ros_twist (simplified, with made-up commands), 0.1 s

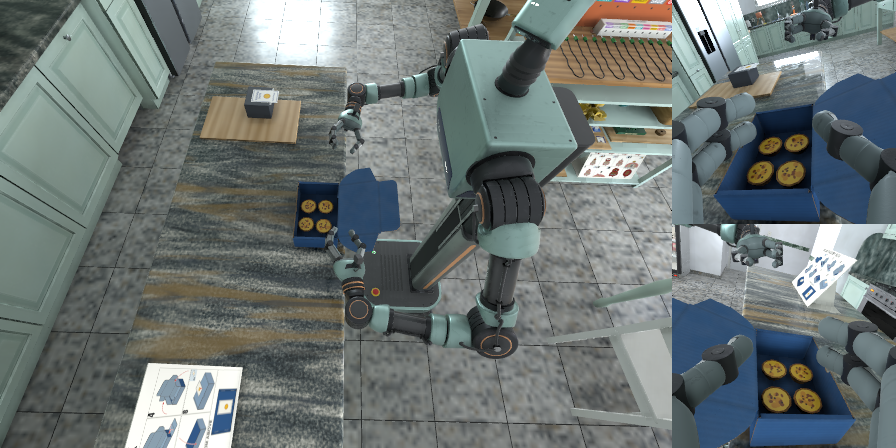R 373 -165 1108, 18 98 -8, 94 -14 31, 46, tips 0 -31 145, 12 32 146, -12 31 146. L 374 165 1107, 17 -98 -8, -94 -14 -31, 40, tips 0 29 145, 12 -28 146, -12 -28 147. Base. Camera 413 538 1910, -2 -45 -89, -100 -2 3

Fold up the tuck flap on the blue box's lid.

right_twist: {linear: {x: -0.122, y: -0.035, z: -0.057}, angular: {x: -0.09, y: -0.72, z: 0.06}}
right_gripper: {position: 0.040}
right_thumb: {thumb_x: 0.000, thumb_y: 0.037, thumb_z: -0.007}
right_index: {index_x: 0.000, index_y: -0.028, index_z: 0.002}
right_middle: {middle_x: 0.000, middle_y: -0.027, middle_z: 0.002}
left_twist: {linear: {x: -0.122, y: 0.031, z: -0.059}, angular: {x: 0.09, y: -0.71, z: -0.07}}
left_gripper: {position: 0.041}
left_thumb: {thumb_x: 0.000, thumb_y: 0.000, thumb_z: 0.000}
left_index: {index_x: 0.000, index_y: 0.000, index_z: 0.000}
left_middle: {middle_x: 0.000, middle_y: 0.000, middle_z: 0.000}
cmd_vel: {linear: {x: 0.000, y: 0.000}, angular: {z: 0.00}}
